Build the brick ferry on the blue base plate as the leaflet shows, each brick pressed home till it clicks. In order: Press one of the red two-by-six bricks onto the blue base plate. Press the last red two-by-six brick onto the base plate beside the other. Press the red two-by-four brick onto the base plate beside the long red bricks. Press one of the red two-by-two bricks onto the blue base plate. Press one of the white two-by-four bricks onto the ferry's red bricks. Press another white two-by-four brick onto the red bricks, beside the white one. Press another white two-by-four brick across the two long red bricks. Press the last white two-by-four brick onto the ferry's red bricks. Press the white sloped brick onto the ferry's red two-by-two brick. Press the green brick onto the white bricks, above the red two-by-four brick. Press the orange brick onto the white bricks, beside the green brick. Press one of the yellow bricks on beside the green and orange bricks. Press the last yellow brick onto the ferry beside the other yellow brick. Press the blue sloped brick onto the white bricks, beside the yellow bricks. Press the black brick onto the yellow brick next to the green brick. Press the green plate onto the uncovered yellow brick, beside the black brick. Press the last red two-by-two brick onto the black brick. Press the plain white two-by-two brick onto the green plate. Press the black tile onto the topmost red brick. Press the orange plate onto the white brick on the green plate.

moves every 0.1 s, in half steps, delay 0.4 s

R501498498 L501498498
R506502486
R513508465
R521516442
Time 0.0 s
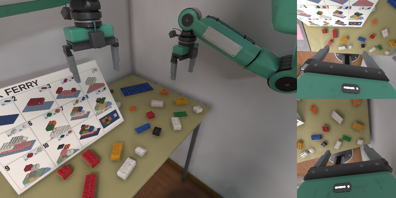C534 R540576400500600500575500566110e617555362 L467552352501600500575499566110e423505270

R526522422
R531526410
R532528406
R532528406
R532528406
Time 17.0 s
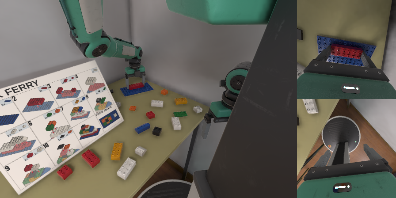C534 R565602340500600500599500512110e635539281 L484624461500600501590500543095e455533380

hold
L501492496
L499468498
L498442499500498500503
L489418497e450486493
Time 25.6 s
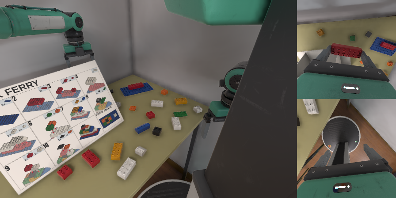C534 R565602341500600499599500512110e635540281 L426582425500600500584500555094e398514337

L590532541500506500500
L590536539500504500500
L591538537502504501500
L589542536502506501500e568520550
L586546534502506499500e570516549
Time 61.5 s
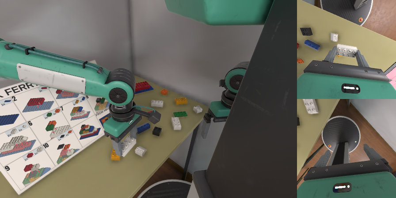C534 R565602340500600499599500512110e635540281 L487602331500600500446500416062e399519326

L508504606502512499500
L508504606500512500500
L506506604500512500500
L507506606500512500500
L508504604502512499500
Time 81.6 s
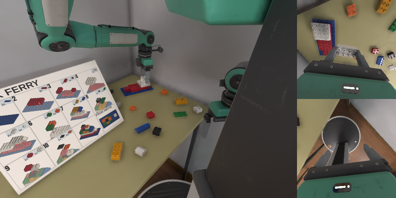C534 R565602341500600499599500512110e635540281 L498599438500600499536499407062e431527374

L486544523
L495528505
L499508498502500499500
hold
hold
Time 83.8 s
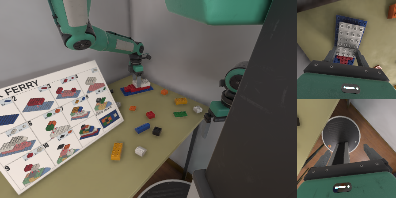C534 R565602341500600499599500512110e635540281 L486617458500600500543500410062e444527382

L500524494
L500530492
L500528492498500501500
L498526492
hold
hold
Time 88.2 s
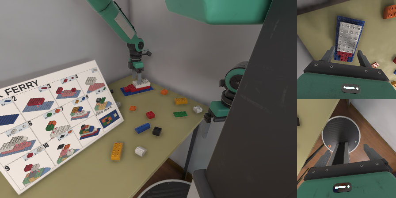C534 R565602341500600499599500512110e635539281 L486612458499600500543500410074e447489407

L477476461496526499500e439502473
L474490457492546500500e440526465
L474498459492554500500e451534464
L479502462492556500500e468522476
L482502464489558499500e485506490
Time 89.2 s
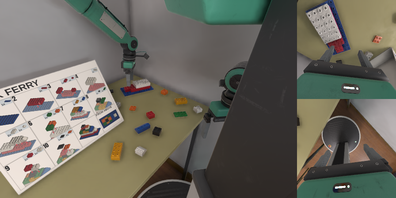C534 R565602340500600499599500512110e635539281 L477608444497600491487491401079e431490399

L480502464488556493500e490498494
L482500466488556493500e490500492
L482500466487556491500e487502489
L480500466487556491500e477514477
L480500464489556489500
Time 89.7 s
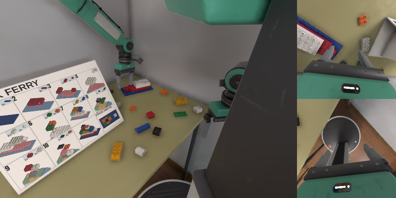C534 R565602340500600499599500512110e635539281 L471609434495599483437484424079e427489397

L480502464489556489500
L480500466487556489500
L482502464486554487500
L482504464486554485500
L480508466486552485500e494502493
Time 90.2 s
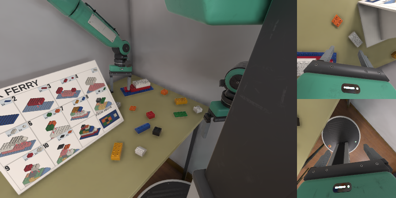C534 R565602340500600499599500512110e635540281 L465609425493597476406486470079e421491392

L481520468489540489500e498508494
L484528471493524491500e500516494
L490520480497512497500e501514496
hold
hold
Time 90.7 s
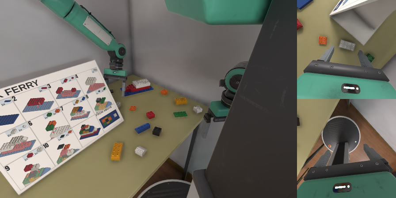C534 R565602340500600499599500512110e635539281 L459611416490594468402497521079e418491390

L502498499
L502500499
L504512499
L504526499
L504532499
L502532499
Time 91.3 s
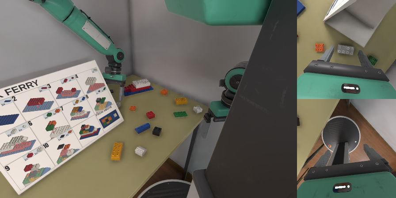C534 R565602340500600499599500512110e635540281 L457615413490594466404500529079e418494388

L501524498
L502512499
L502504499
hold
hold
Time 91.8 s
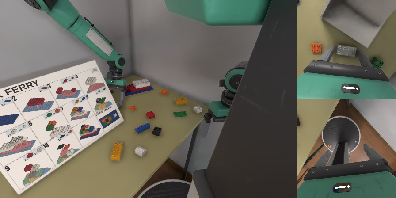C534 R565602341500600499599500512110e635540281 L458623413490594466404500529079e422499389

L499498498500500500468
hold
hold
hold
hold
hold
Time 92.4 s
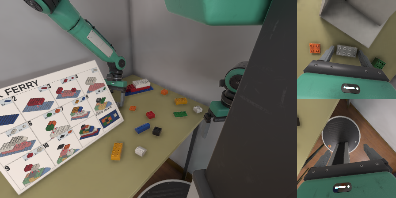C534 R565602340500600499599500512110e635540281 L458624413490594466404500529069e423501388

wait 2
L502470499500496500500
L504444501500492500500e478460502
L504436501500474500500e470456496
L506438500500456500500e465464487
L509442502500446500500
L510446506500442500500
L511448509500442500500
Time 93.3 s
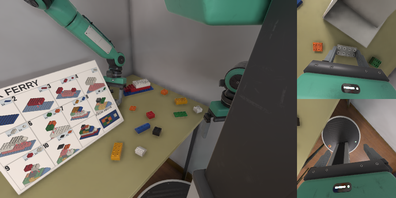C534 R565602341500600499599500512110e635539281 L458618413491594466403500526062e420496388

L512448513500442500500e472474481
L517456522500442500500e483480490
L522466533499442498500e490490494
L526484543500442500500
L526496549500442500500
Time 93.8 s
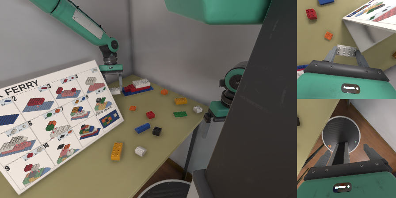C534 R565602340500600499599500512110e635539281 L460603415508594466403500476062e410488383

L526504549500444500500
L527506551502444499500e513510511
L527506551502442499500e514506513
L525504551501442502500e516510512
L524506549501442502500e516508512
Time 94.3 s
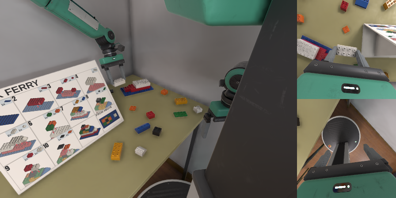C534 R565602340500600499599500512110e635540281 L465596424524594474427500432062e407486381

L524506549502442499500e517504516
L522508550502442499500
L522510550500442500500
L519520545500442500500
L515530537501446502500e531508523
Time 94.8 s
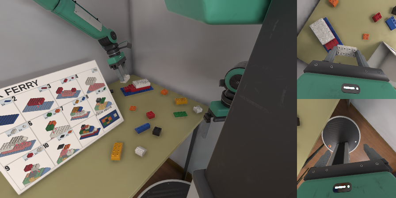C534 R565602340500600499599500512110e635539281 L472598440534594492479500402062e411488384

L510542522501460502500e533516520
L507544510500478500500e528528511
L503530503
L500508500502498501500
hold
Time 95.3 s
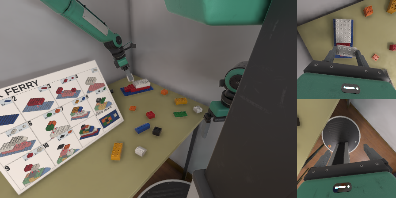C534 R565602340500600499599500512110e635540281 L477604453533594511533500406062e418490390

L501496498500500500500
hold
hold
L500506500
L498516501
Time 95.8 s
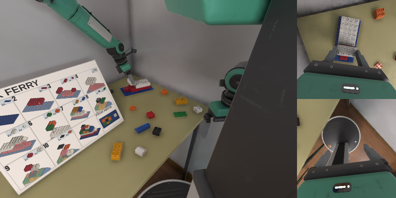C534 R565602340500600499599500512110e635540281 L478610454532594515543500410062e422494391

L500522500
L502522501502500499500
L502516499
L502508499
hold
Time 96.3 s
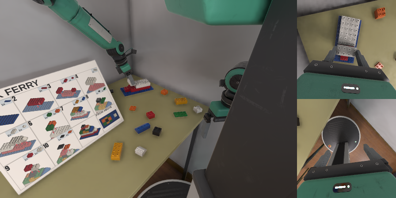C534 R565602340500600499599500512110e635540281 L478611455532594515543500410062e422496391

hold
hold
L501498498
L501500498
hold
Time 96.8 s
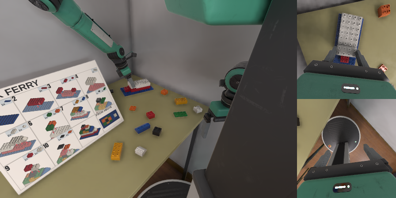C534 R565602340500600499599500512110e635540281 L478616455532593516543500410062e424500390

L501500498
L501500498
L501502498
L501510498
L501518498
L501526498
L501532498
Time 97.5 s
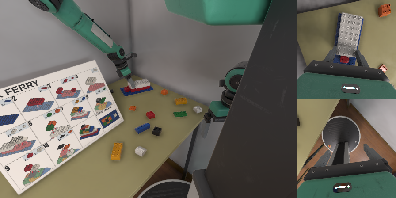C534 R565602340500600499599500512110e635540281 L478617455532593516543500410062e424500390

L501528498
hold
hold
hold
L501512498
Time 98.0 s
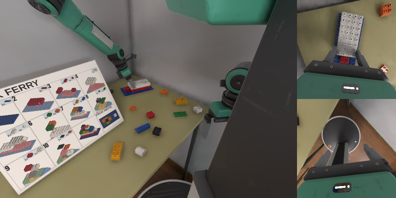C534 R565602340500600500599500512110e635540281 L478618455533593516543500410063e425502389

L501502498499500502512e504492507
L501500498e504490507
hold
hold
L501490496
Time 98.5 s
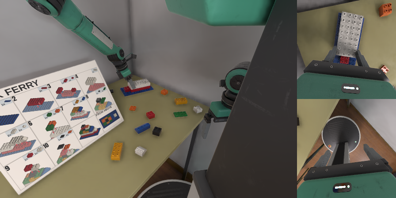C534 R565603340500600499599500512110e635540281 L478618455533593516543500410064e425502389

L499468496500502500500
L501442496500506500473
L505418486504524499500e462446496
L509406473506544498500e452442484
L511412449507554496500e450452477
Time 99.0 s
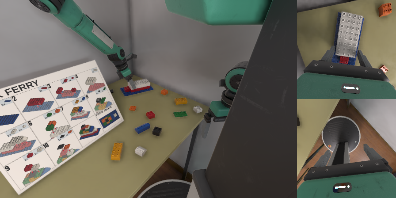C534 R565602340500600499599500512110e635539281 L479617455532593515543500410074e425501390

L516430429508558498500
L519456412508560500500
L522480400508560500500e470486473
L523500394508560500500e480496479
L521510395510558499500e485500483
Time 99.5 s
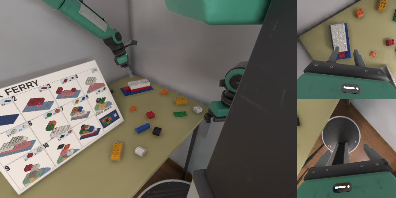C534 R565602340500600499599500512110e635539281 L480596447538592508510505401047e414487387

L521514395511558501500
L519512395511558503500
L519512395510558506500e495512489
L519514397510558506500e496524485
L518514400512558505500e499524488
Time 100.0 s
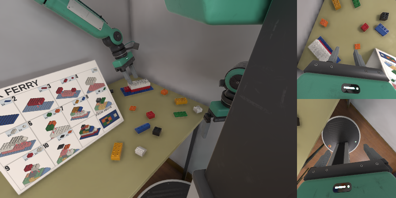C534 R565602340500600499599500512110e635539281 L485593419538592495455514412047e406483381

L515514398512556507500e498530484
L515514398513556509500e503534487
L518514400515556508500e509534493
L518514402515556508500e509544487
L516516402513556509500e514554484
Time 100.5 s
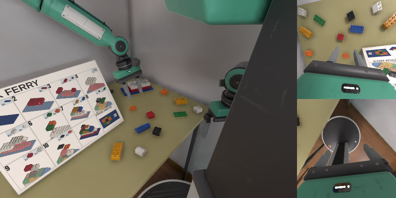C534 R565602340500600499599500512110e635539281 L490597391528595487415519452047e404487377

L516516402515556510500e517562479
L515518405516556512500e526568480
L514528407516554512500e529578469
L514538415516550512500e528586453
L512548439511536509500e529570461
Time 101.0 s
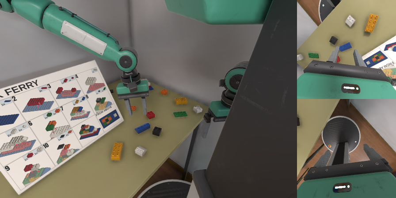C534 R565602340500600499599500512110e635539281 L494602363513599489401514506047e406498373

L506552463505520505500
L502532485502508501500
L501510496
hold
hold
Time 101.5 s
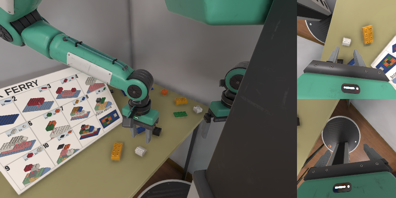C534 R565602340500600499599500512110e635540281 L497612342501600499412501548047e414519364

L501516498e500512484
L499534496e499522467
L497538497e503520474
L499534498
L501524498
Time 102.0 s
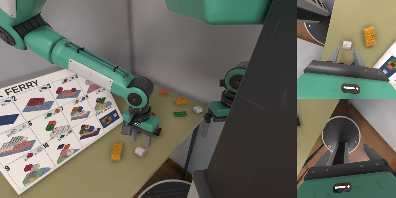C534 R565602340500600499599500512110e635540281 L497615341500600500413501550047e416521363

L502514499
hold
hold
L499498498501500502468
hold
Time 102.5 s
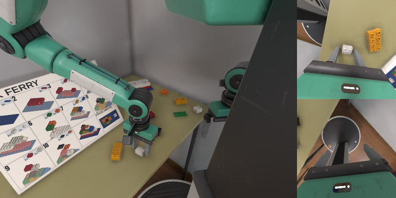C534 R565602340500600499599500512110e635540281 L497624340500600500413501550047e416526358

hold
hold
hold
hold
L502470499
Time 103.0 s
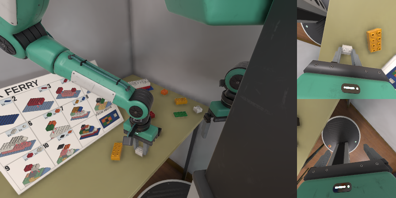C534 R565602340500600499599500512110e635540281 L497625340500600500413500550031e417526358

L503440503502494499500
L501416512502476499500
L500404521500456500500
L495408543500444500500
L493424564500442500500
L489450586500440500500
L484474598500440500500
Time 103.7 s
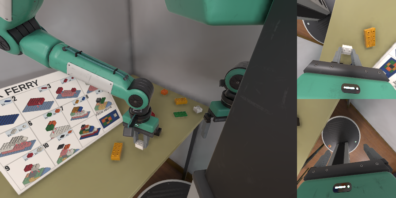C534 R565602340500600499599500512110e635540281 L497616341500600500411500546030e413522358

L477488604500440500500
L473494605502440501500
L470494602502442501500
L468494600502442499500
L466492601502442499500
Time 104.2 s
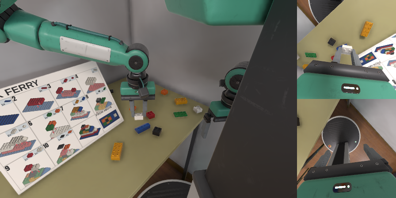C534 R565602340500600499599500512110e635540281 L494596361500600499401500488030e405514357

L465490597500442500500
L465490599500442500500
L465490599502442501500
L468490600502440501500
L470490602502440499500e517498531
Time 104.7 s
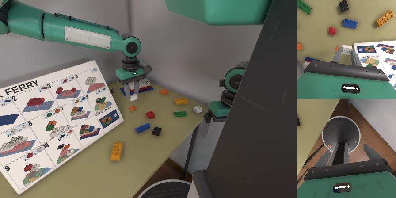C534 R565602341500600499599500512110e635540281 L486594390500600500423500436030e403510358

L474492601500442500500
L478496601501442502500
L480508601502442501500
L485522597502442501500
L490546584502442501500
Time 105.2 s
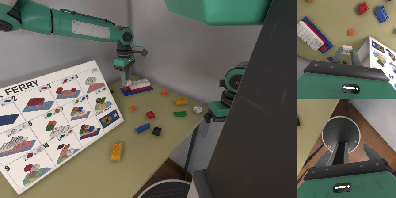C534 R565602340500600499599500512110e635540281 L476592419500600500470500404030e406509364

L495566564502446501500
L498572536502464501500
L499562513502482499500
L500534500
hold
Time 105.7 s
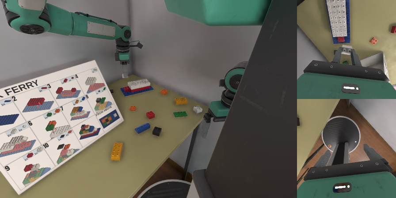C534 R565602341500600499599500512110e635540281 L471598446500600499526499404030e418515374

L501498498501500502500
hold
hold
L502508499501500498500
L502518499
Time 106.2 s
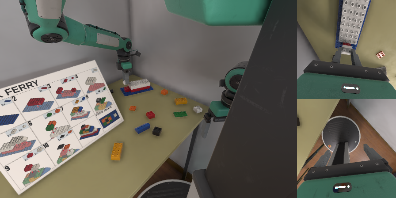C534 R565602340500600499599500512110e635540281 L470610451501600500544500410030e426521376

L502524499501500498500
L504524499
L504518499
L502508499
hold
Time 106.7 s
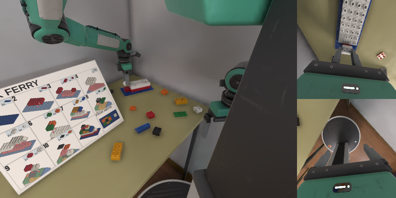C534 R565602340500600499599500512110e635540281 L471613451501600500544500410030e427521376

L501498498
hold
hold
L499500498
hold
L501500498
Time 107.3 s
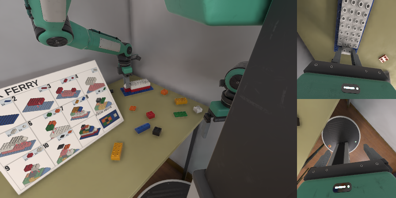C534 R565602340500600499599500512110e635540281 L471617451502600501544500410030e430523376

L502500499
L501502498
L501502498
L501506498
L501512496e505498505
L501516496
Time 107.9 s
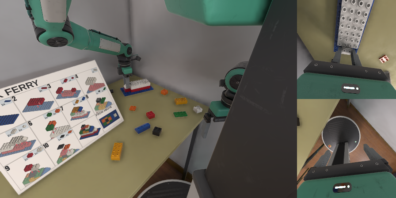C534 R565602340500600499599500512110e635540281 L471617451502600501544500410030e430523376

L500520494
L500520494
hold
hold
L501508496
L501502498500500500512
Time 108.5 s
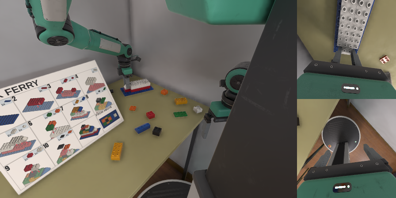C534 R565602340500600499599500512110e635539281 L471618451502600501544500410030e430523377

L501500498
hold
L501496498
L501492498
L499476498
L497454497500498500505
